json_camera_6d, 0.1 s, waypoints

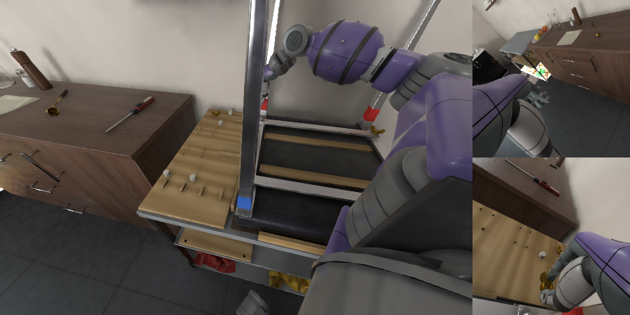R 65 -193 574, 0 68 73, -87 -35 33, 5, tips 15 32 124, 16 59 125, 6 45 63, -10 43 56. L -498 98 -178, 0 71 71, 77 45 -46, 96, tips 15 12 123, 21 -106 124, 4 -106 125, -13 -107 122. Base. Head -50 45. Camera 409, 0 -71 -71
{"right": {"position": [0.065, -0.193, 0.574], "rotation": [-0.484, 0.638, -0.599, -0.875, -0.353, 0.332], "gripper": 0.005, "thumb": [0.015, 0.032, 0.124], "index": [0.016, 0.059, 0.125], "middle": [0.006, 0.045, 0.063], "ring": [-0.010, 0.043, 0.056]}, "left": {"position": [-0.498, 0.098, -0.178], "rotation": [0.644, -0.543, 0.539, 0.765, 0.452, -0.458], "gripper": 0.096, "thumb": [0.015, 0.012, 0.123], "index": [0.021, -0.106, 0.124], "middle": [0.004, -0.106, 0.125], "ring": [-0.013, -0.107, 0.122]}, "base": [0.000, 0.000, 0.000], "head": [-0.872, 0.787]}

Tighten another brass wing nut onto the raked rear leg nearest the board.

{"right": {"position": [0.096, -0.193, 0.570], "rotation": [-0.474, 0.635, -0.610, -0.881, -0.342, 0.328], "gripper": 0.000, "thumb": [0.017, 0.045, 0.120], "index": [0.018, 0.047, 0.121], "middle": [0.006, 0.045, 0.063], "ring": [-0.010, 0.043, 0.056]}, "left": {"position": [-0.499, 0.097, -0.178], "rotation": [0.644, -0.542, 0.541, 0.765, 0.455, -0.455], "gripper": 0.096, "thumb": [0.015, 0.012, 0.123], "index": [0.021, -0.106, 0.124], "middle": [0.004, -0.106, 0.125], "ring": [-0.013, -0.107, 0.122]}, "base": [0.000, 0.000, -0.001], "head": [-0.871, 0.787]}
